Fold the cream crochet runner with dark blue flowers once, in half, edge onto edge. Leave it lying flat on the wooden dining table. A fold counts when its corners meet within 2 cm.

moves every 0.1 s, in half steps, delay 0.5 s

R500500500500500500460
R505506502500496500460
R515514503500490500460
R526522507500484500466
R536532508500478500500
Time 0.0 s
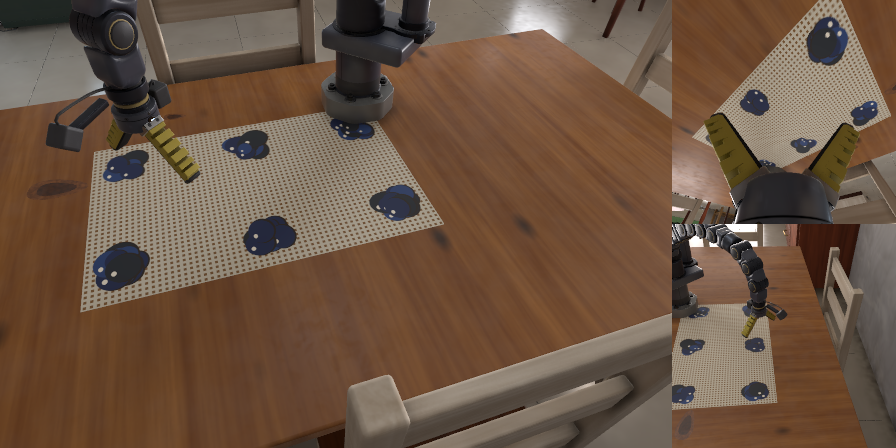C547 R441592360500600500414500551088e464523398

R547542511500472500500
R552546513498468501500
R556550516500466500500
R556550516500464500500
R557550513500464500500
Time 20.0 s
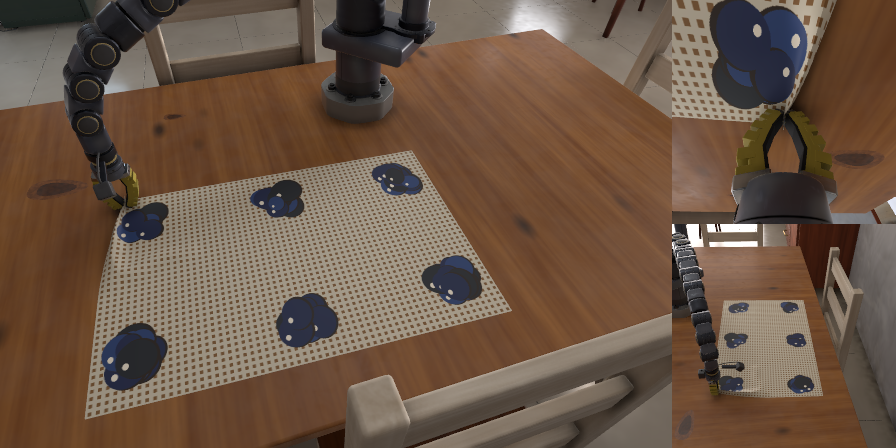C547 R405639391500600500404500473002e436559412

R511466494
R514462492
R516466492
R514476492
R509486495
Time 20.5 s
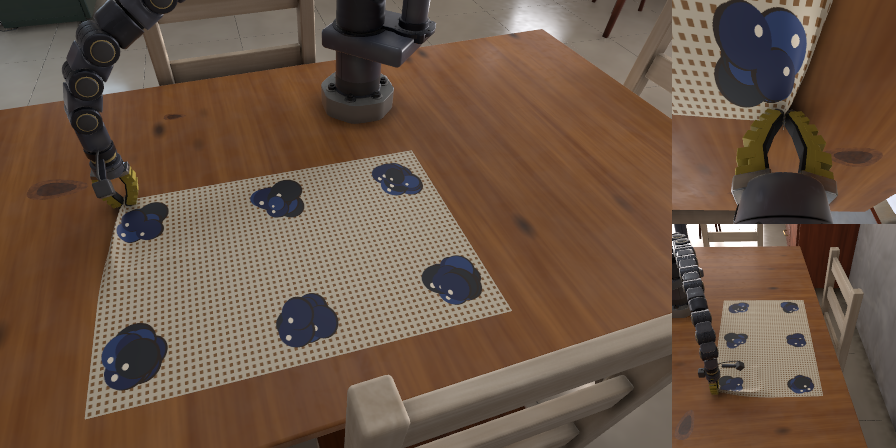C547 R405637391500600500404500474002e436556412

hold
hold
hold
hold
R513494491
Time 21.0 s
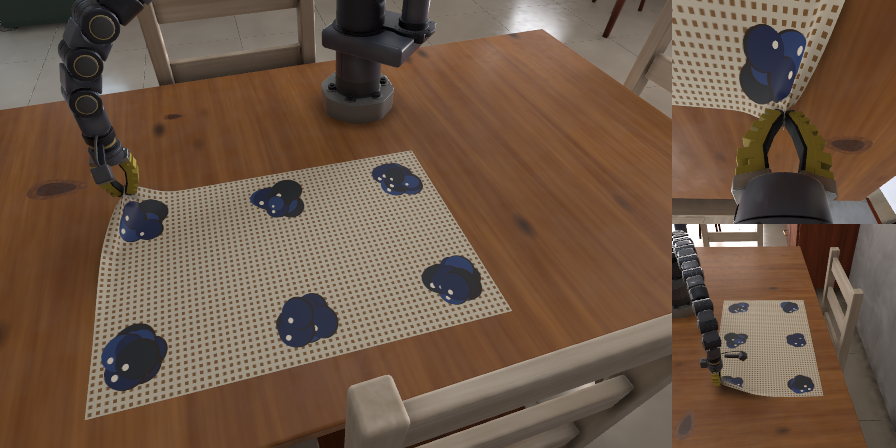C547 R408629389500600500404500473002e439549412

R528488481
R548484470
R566482463
R579478456
R587478451
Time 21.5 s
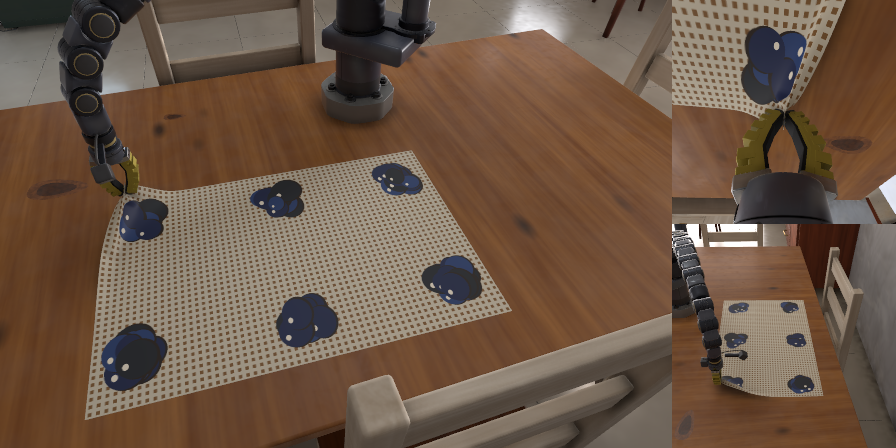C547 R410628388500600500404500474002e439548411

R590480452
R594484455
R596488458499500498500
R597492462
R600498472
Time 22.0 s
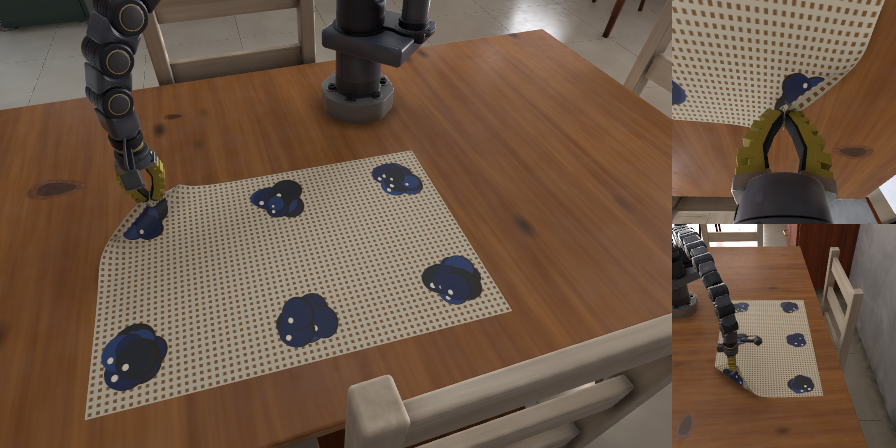C547 R426623379500600500404500474002e448541406

R603500481
R604500488
R605502497
R604504504
R605506514
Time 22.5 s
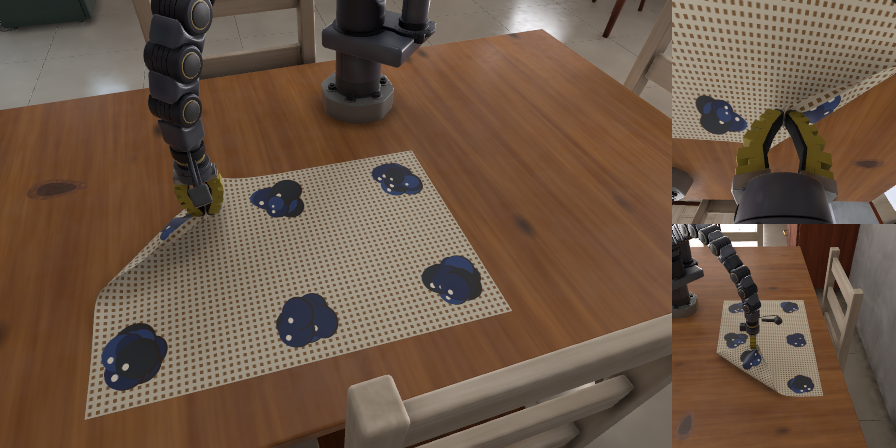C547 R455620368500600500404500474002e469534396

R601504523499500498500
R601502532
R599502538
R595502542
R587500540
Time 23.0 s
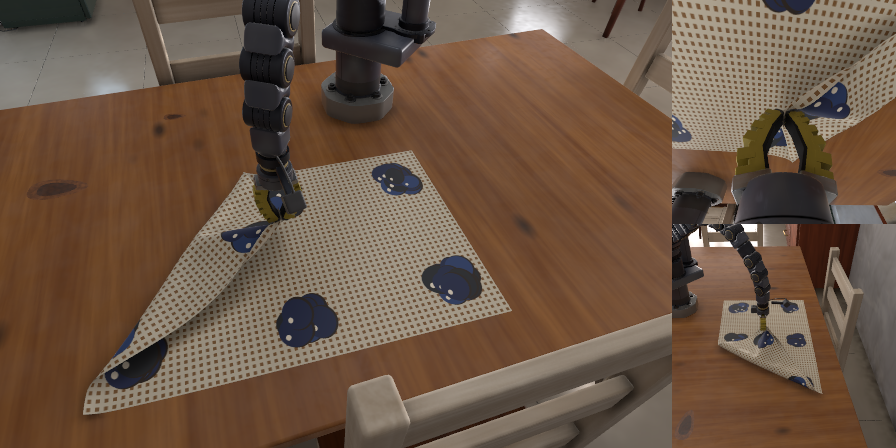C547 R483621368499600500403499474002e491530393

R577500538501498497500
R558500533
R537500523
R519500510
hold
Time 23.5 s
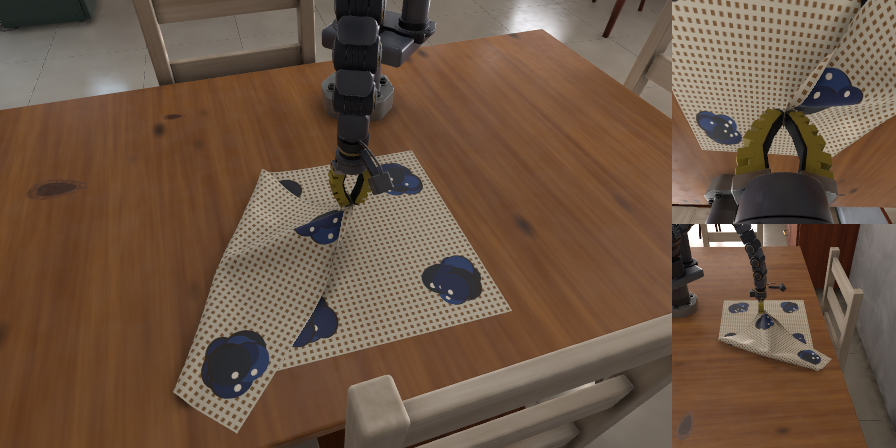C547 R507621378499600500403499474002e508527396

hold
hold
hold
hold
R501500502
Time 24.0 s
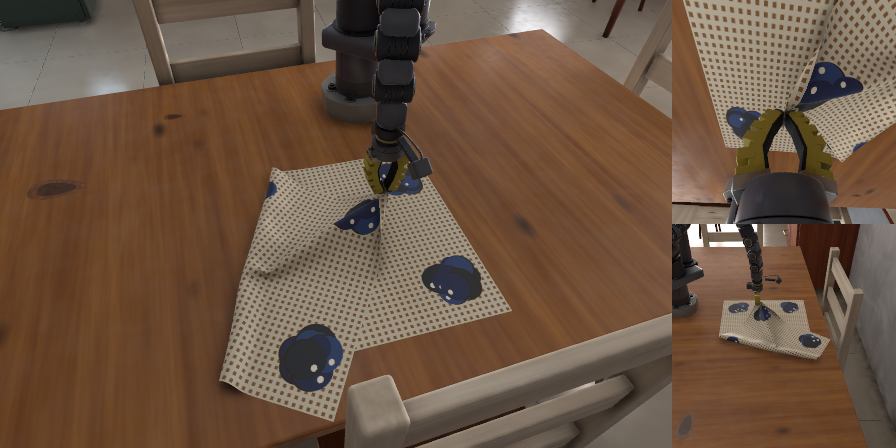C547 R519622384500600500404500474002e519525400

R510500510
R521500523
R528504540
R532506551
R526506545
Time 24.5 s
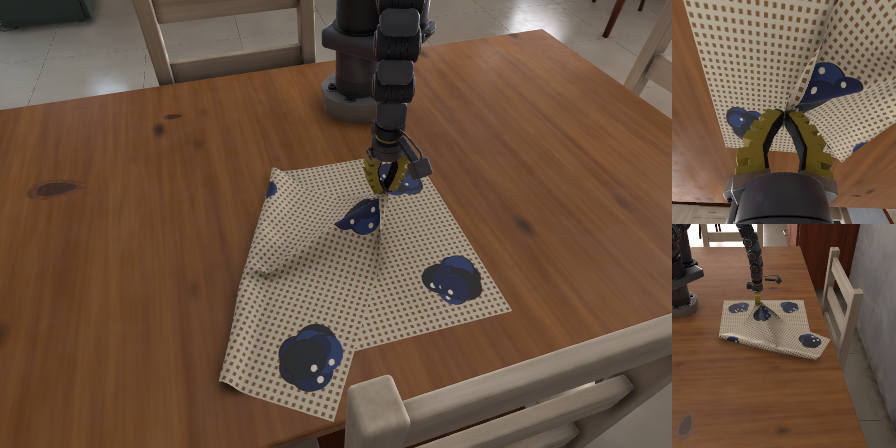C547 R518622384500600500404500473002e519525400

R517506536
R508504519
R502500504
R500500500
hold
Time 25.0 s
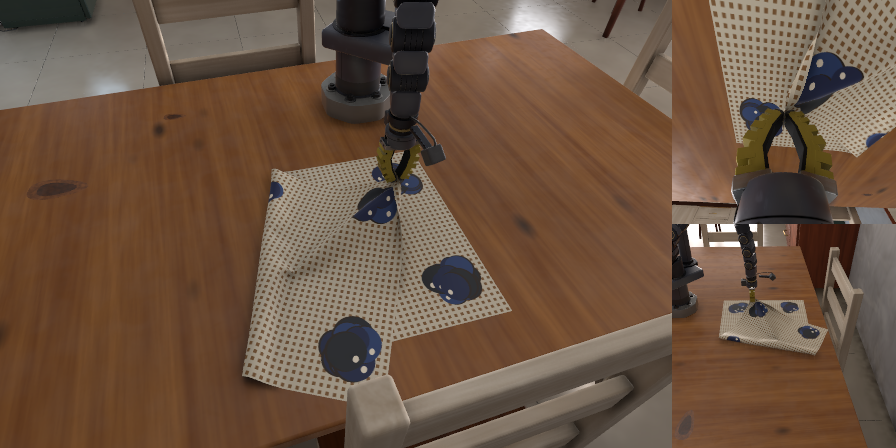C547 R525622395500600500404500474002e525525404

hold
hold
R505502513
R511504530
R517506545
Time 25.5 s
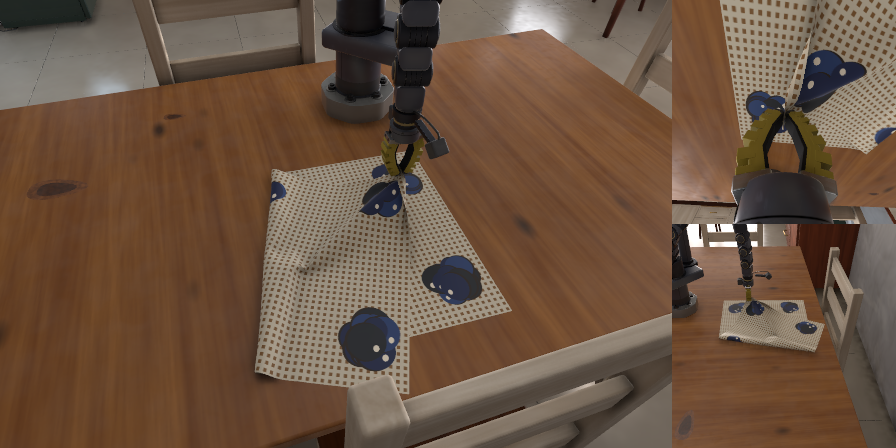C547 R526623397500600500404500474002e526525405

R518510556503500501500
R516510555508500502500
R511508551516500505500
R506506537516500505500
R503504523513500502500
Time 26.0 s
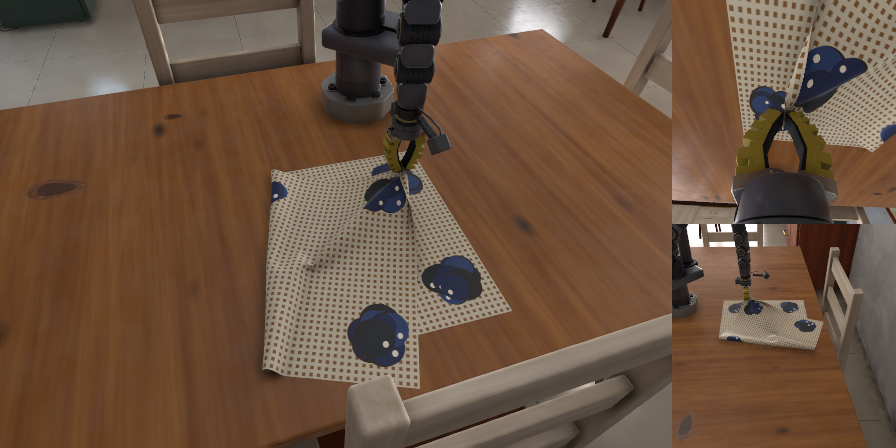C547 R528624401500600500404500473002e527525407

hold
R501500502503500501500
hold
hold
hold
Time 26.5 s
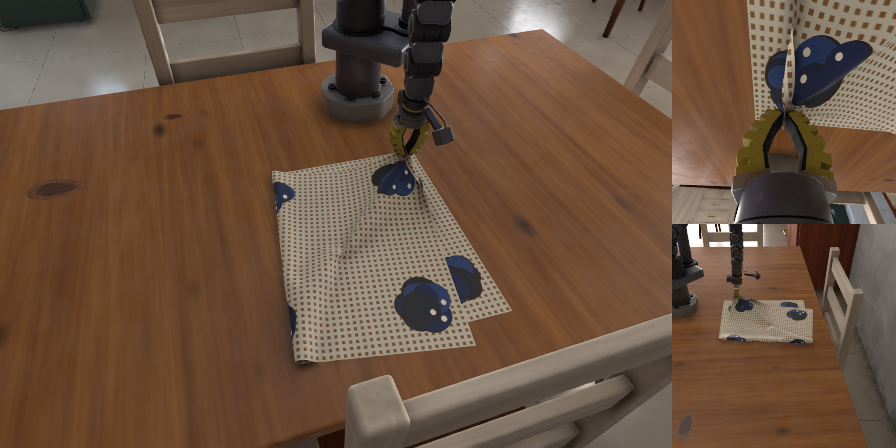C547 R531626414497599510404500473002e534527410

hold
R500502509503500501500
R500504518506500503500
R503506523509500504500
R502508526511500503500
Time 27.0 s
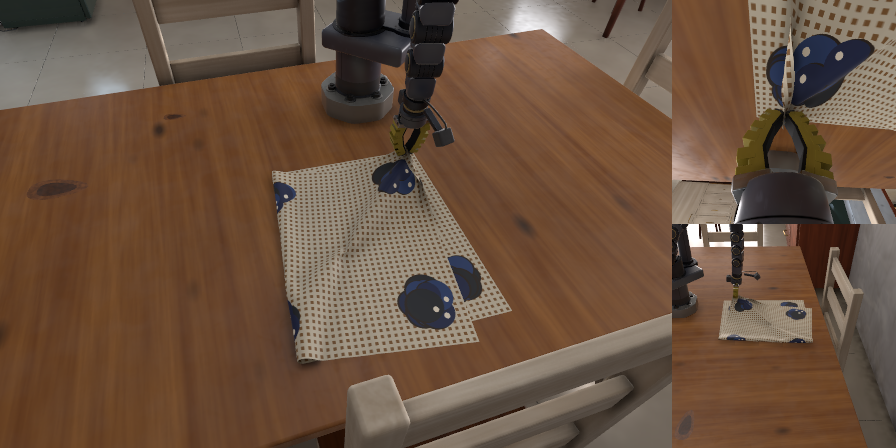C547 R531626415496599512404500474002e534527409

R501508522509500504500
R500506518506500503500
R501502511505500502500
hold
hold
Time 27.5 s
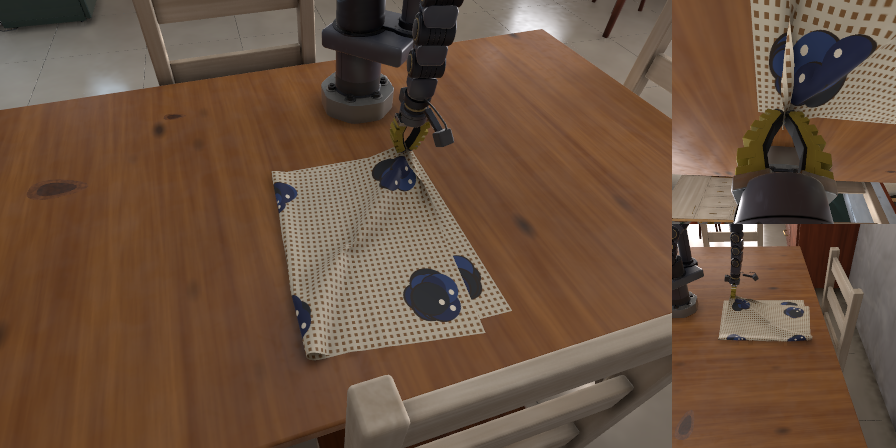C547 R531627419494598518404499474002e537529409

hold
hold
R502502504498500505500
R504502507499500512500
R506502511500500516500
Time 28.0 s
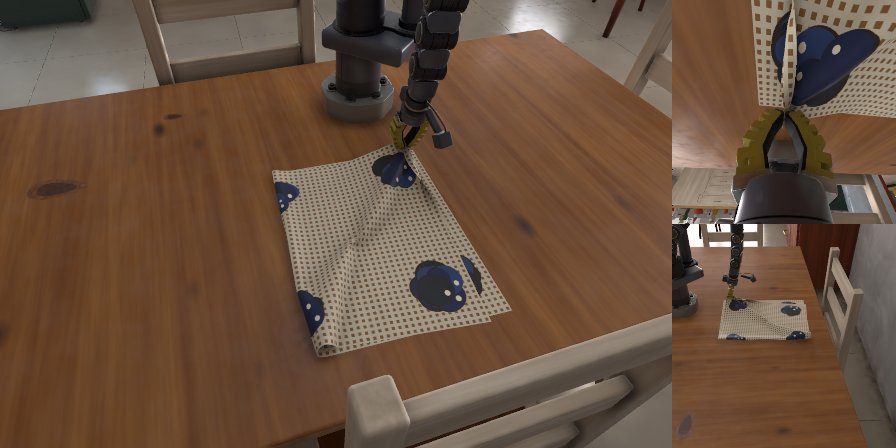C547 R531628422492597522404498474002e538530409

R507502512500500516500
R507504512500500518500
R507504512500500518500
R506504511500500518500
R505504509498500517500
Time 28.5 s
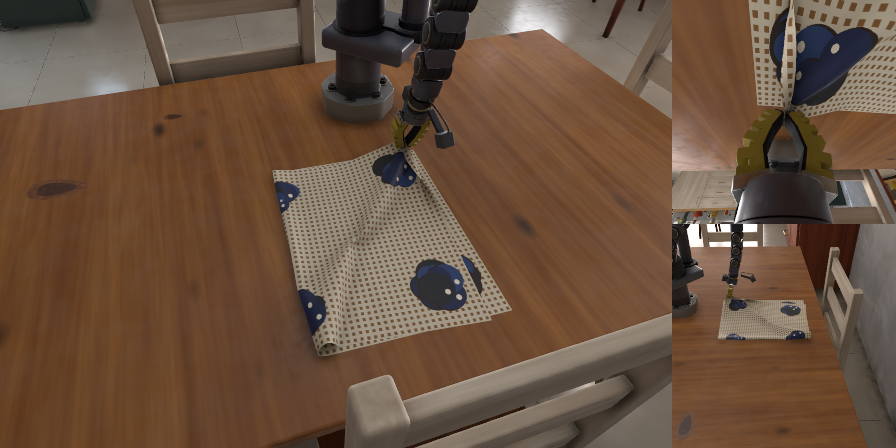C547 R532628423485597521404491474002e546531412

R503504510499500514500
R503504510499500512500
R503504505499500507500
hold
hold
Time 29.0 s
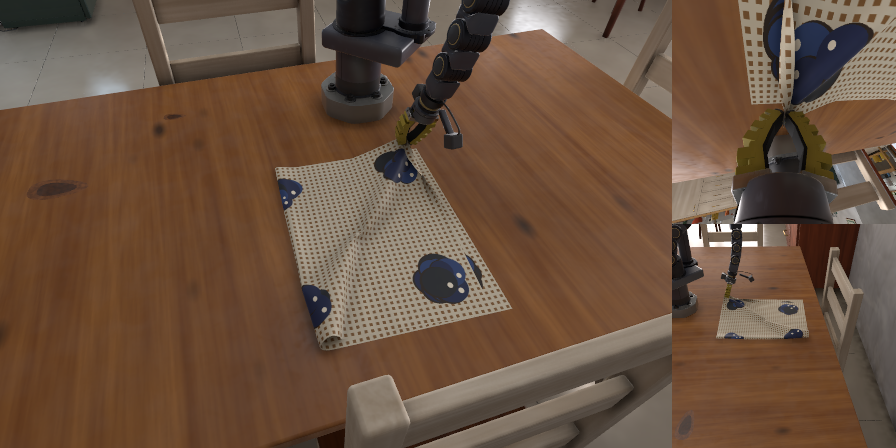C547 R533629426470593521407476474002e558534418

hold
hold
R503502501500500504500
R504506503500500509500
R503512505500502513500
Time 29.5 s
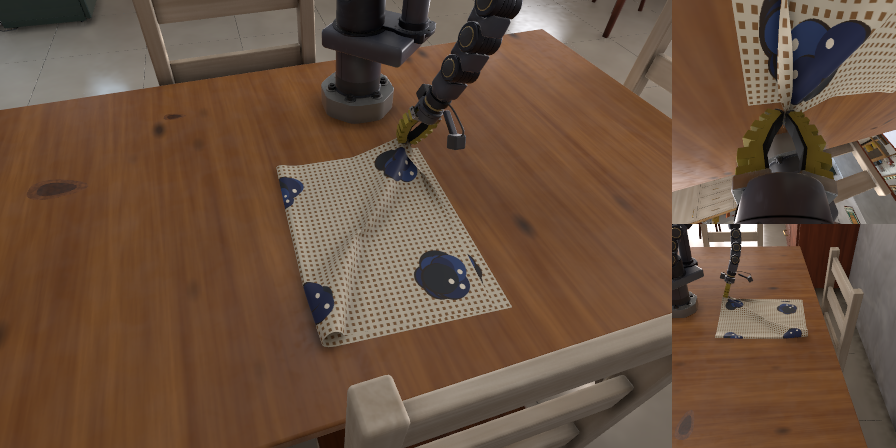C547 R534630427463591520409469474002e565537423

R504516507501502515500
R504520507499500514500
R504522507499500514500
R503520505499502512500
R502518504
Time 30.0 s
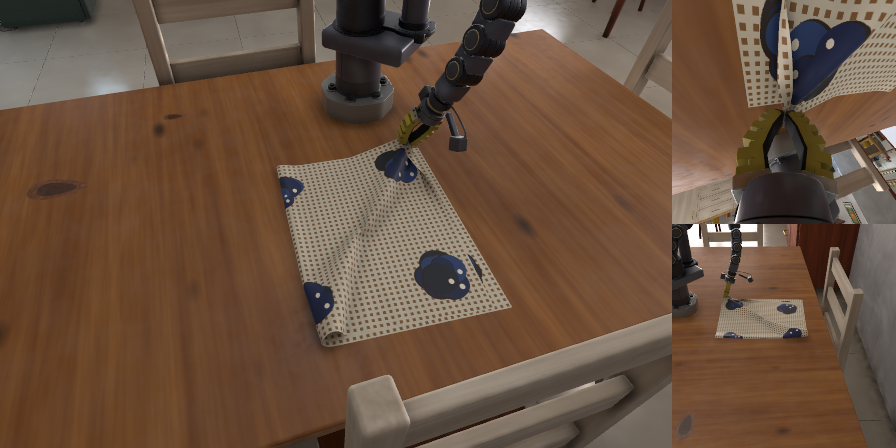C547 R534631428459589520410465474002e567539425

R501510502499500503500
hold
hold
hold
R495498498500500500508
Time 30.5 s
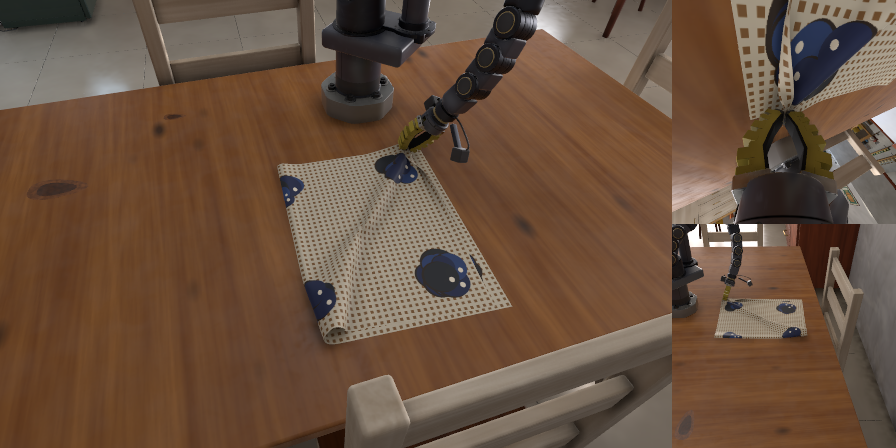C547 R535636429449584520415454476002e575549430

R489496497500500500518
R489494497
R490494498500500500506
R490496498
R496496497
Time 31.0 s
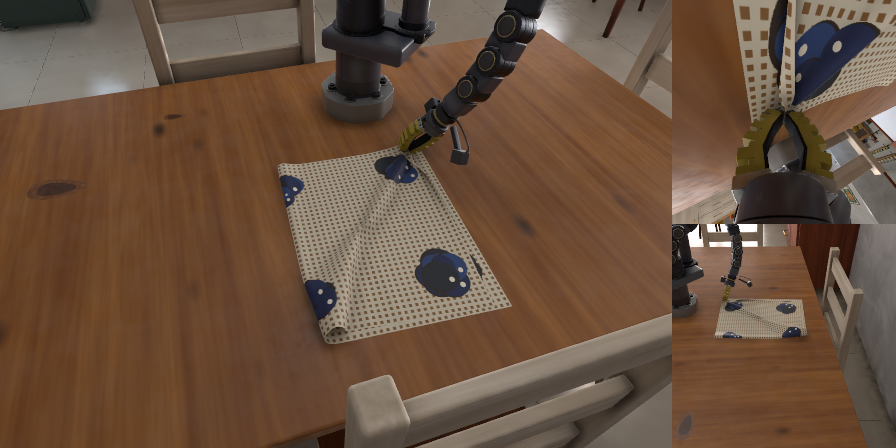C547 R535637429448583520415453476002e576550430

R513496502
R530496509497498499500
R543492513497496495500
R548488513499496489500
R539484509498498483500
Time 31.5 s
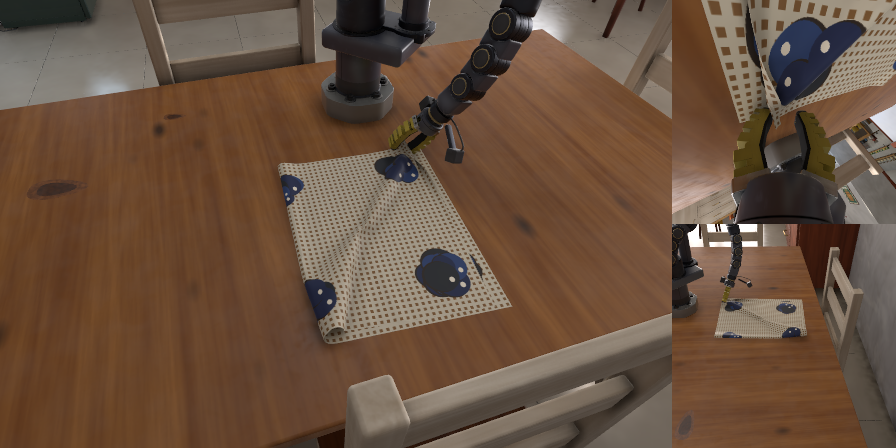C547 R533635428448583520415453476028e574548429

R527482504499498480500
R519480497499498478500
R513476491498498479500
R507474483497498477500
R499474480498498479500
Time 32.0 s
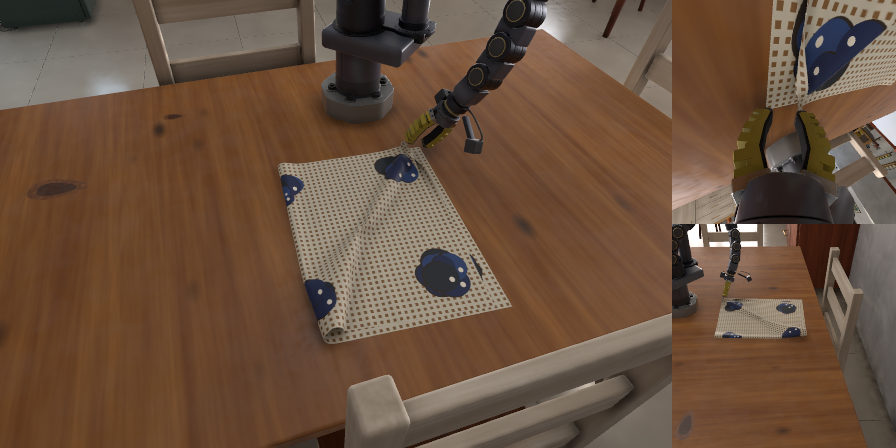C547 R543633431454587517412459475028e577543435

R495476478497500481500
R496480480497500486500
R497490490
R498496496499500498500
hold
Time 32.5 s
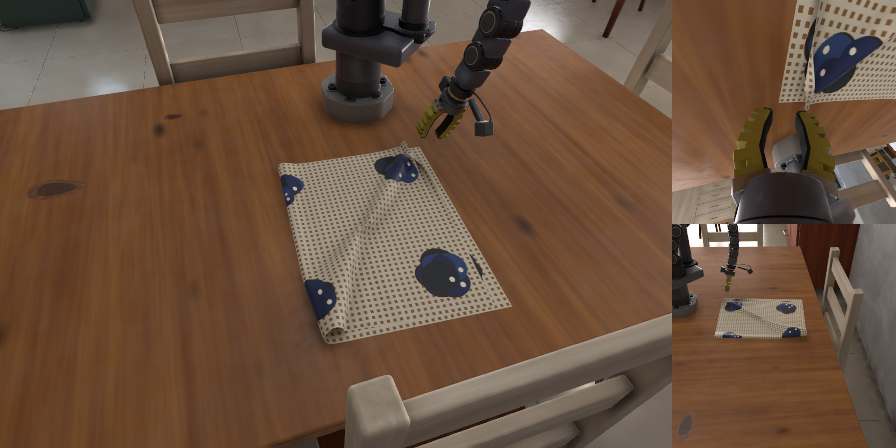C547 R546626429473595515406478473028e567531429

R500500500
R498502501502500499472
R489502501506502499500
R477502503512504501500
R461506507518504500500
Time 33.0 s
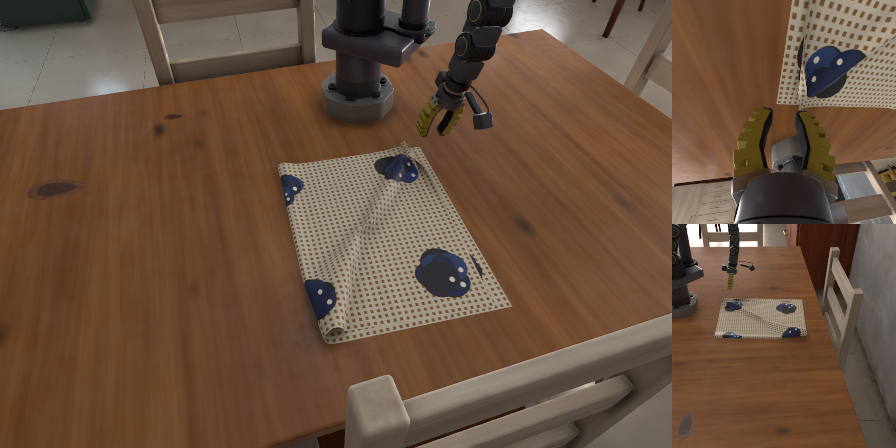C547 R545623426480597513405484473028e561527426

R447512510520504499500
R435522510513504500500
R433532511
R453538509503500501500
R477542503500500500500
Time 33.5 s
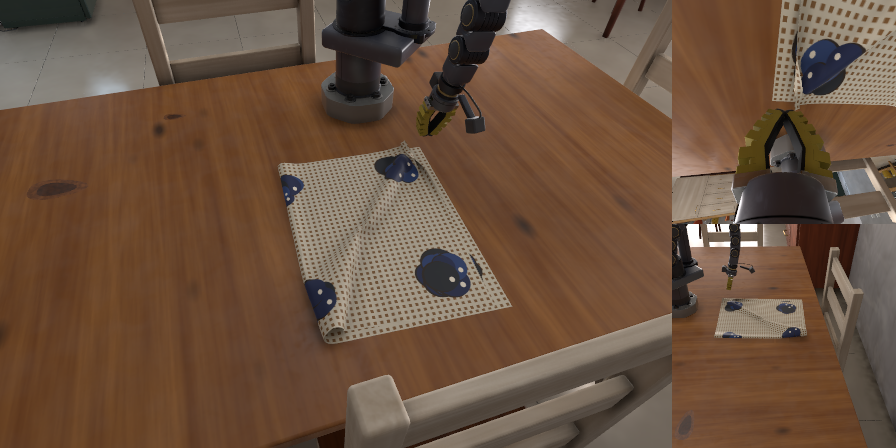C547 R540624427481596522404486474000e556528420

R491536500
R497524499
R500512500
hold
hold
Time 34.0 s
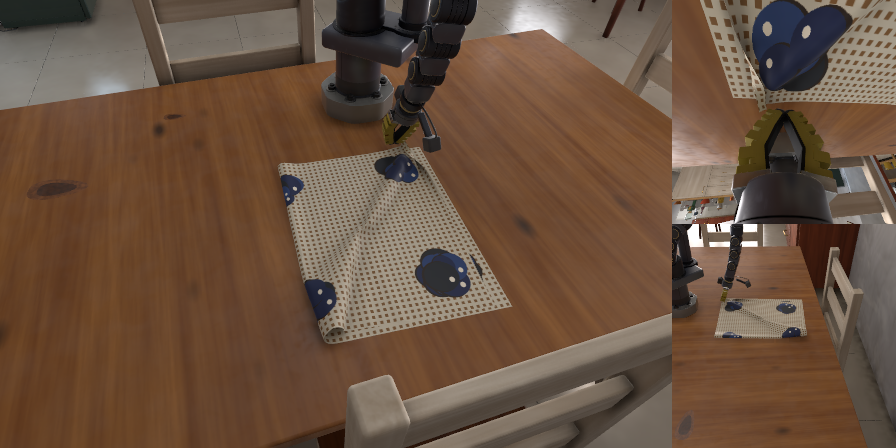C547 R526633429481594529404489475000e544538409

hold
R504500503504500503500
R509502504506500503500
R513504507506500503500
R517504507505500504500
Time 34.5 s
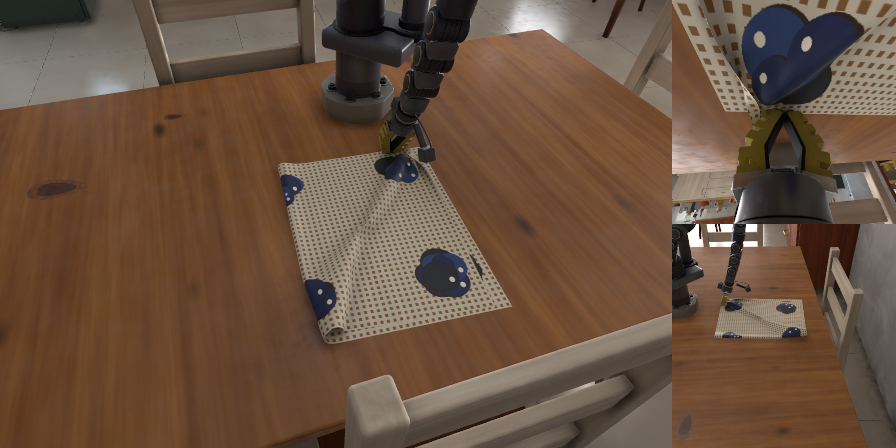C547 R526636429481594529404488475000e544542407

R523502508
R525500509
R526500507
R528500506
R525500505
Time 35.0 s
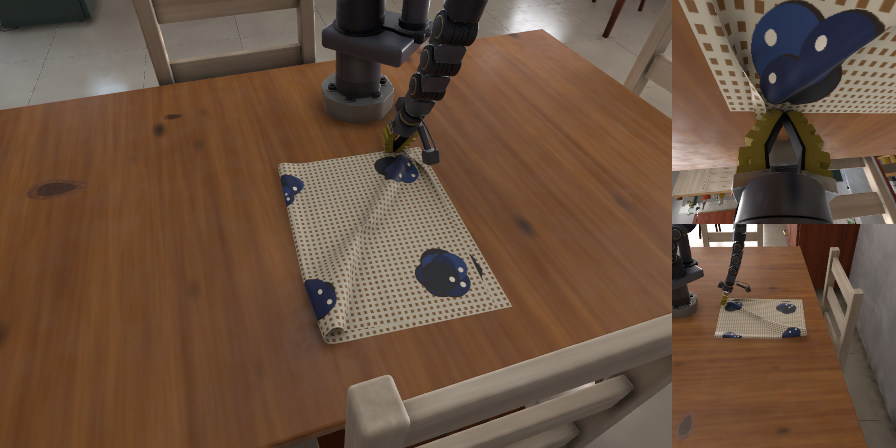C547 R529637430478592533404486474000e549543408

R517500502502500499500
R510500502
R504500500500500500500
R500500500
hold
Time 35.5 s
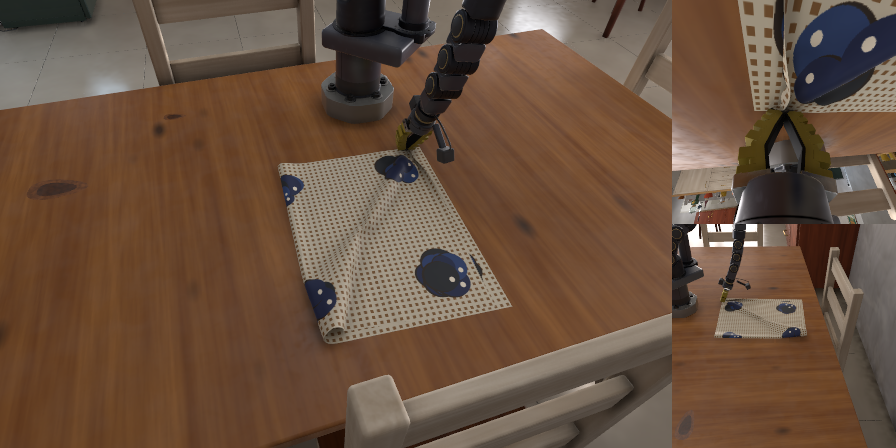C547 R535637432478592533404486474000e554543411

hold
R502500499
R506500499
R506502499
R504502500
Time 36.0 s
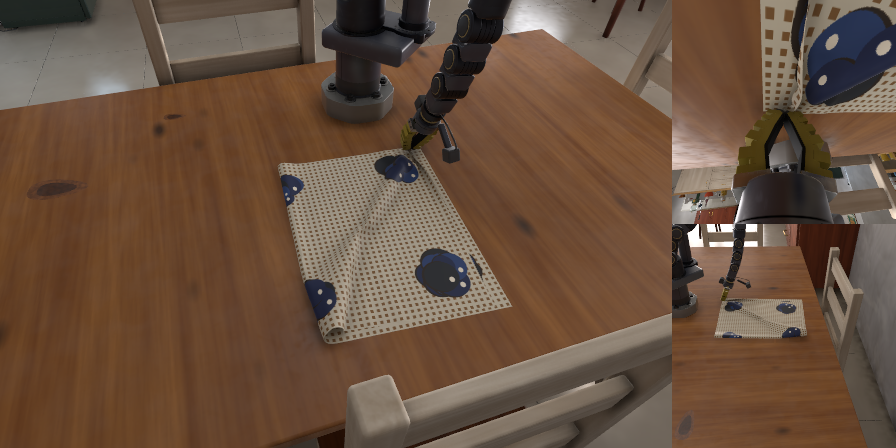C547 R537637433478592533404486474000e556543412

R504502500
R503502501
R500502500
hold
R500500500
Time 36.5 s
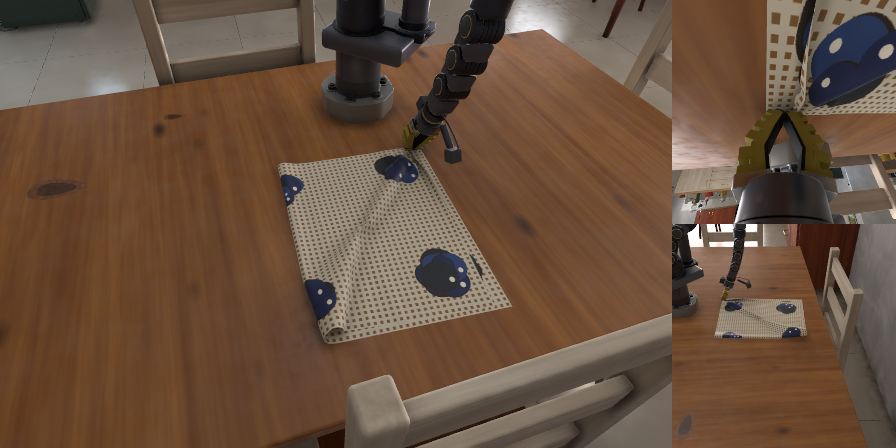C547 R538637432478592533404486474000e557543412

hold
hold
R499502498
hold
R499502498
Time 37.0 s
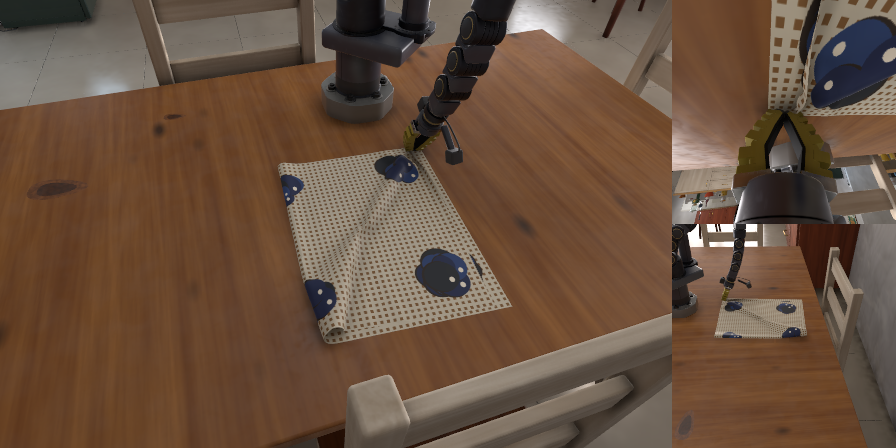C547 R539638432478592533404486474000e558544412

R500502500
hold
R500502500
hold
hold
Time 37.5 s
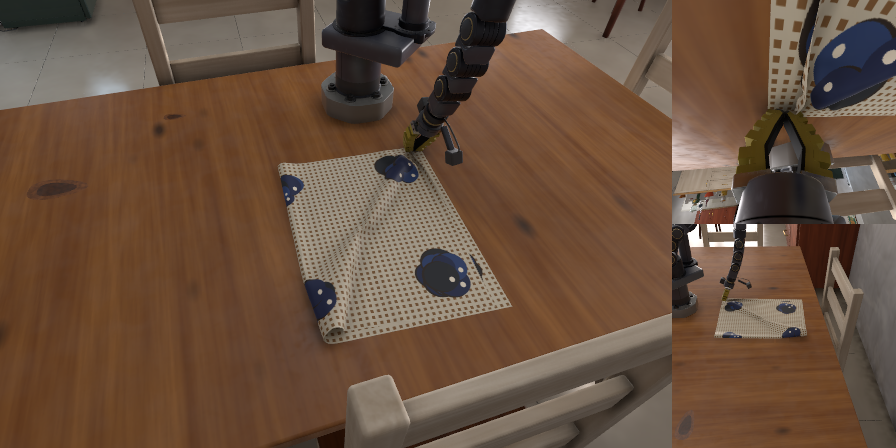C547 R538638432478592533404486474000e558544412

R499486498
R500468496497500499500
R500454484494500494500
R499452473490500490500
R499462473490502490500
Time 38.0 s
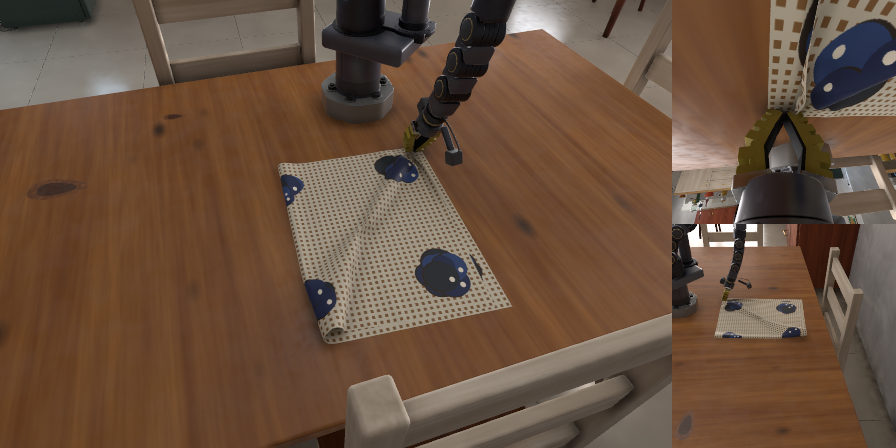C547 R538638432478592533404487474000e558544412

R500476482493502490500
R499486489
hold
hold
hold
